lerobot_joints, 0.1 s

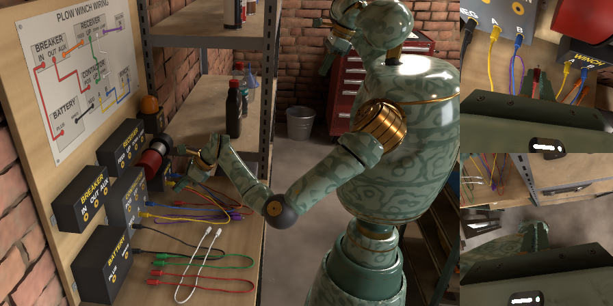R joints 131 36 -67 136 -98 118 -133, 264 -105 418, 32 12 -94, 35 -94 0, 6. L joints 43 30 -35 94 43 -98 81, 619 285 98, 62 21 -76, 33 -94 0, 13. Torso joints 355. Base. Camera 64 1118 794, 35 -79 -50, -92 -40 0
{"right_j1.pos": 131.1, "right_j2.pos": 36.1, "right_j3.pos": -66.5, "right_j4.pos": 135.6, "right_j5.pos": -98.3, "right_j6.pos": 117.8, "right_j7.pos": -133.2, "right_grip.pos": 6, "left_j1.pos": 43.4, "left_j2.pos": 29.6, "left_j3.pos": -35.4, "left_j4.pos": 93.6, "left_j5.pos": 43.0, "left_j6.pos": -98.5, "left_j7.pos": 80.6, "left_grip.pos": 12, "t1.pos": 354.9, "forward.pos": 0.0, "left.pos": 0.0, "turn_left.pos": 0.0}

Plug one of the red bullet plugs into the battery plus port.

{"right_j1.pos": 131.1, "right_j2.pos": 36.1, "right_j3.pos": -66.5, "right_j4.pos": 135.5, "right_j5.pos": -98.3, "right_j6.pos": 117.8, "right_j7.pos": -133.2, "right_grip.pos": 7, "left_j1.pos": 46.4, "left_j2.pos": 29.2, "left_j3.pos": -32.4, "left_j4.pos": 97.5, "left_j5.pos": 48.2, "left_j6.pos": -106.6, "left_j7.pos": 80.8, "left_grip.pos": 0, "t1.pos": 354.9, "forward.pos": 0.0, "left.pos": 0.0, "turn_left.pos": 0.0}
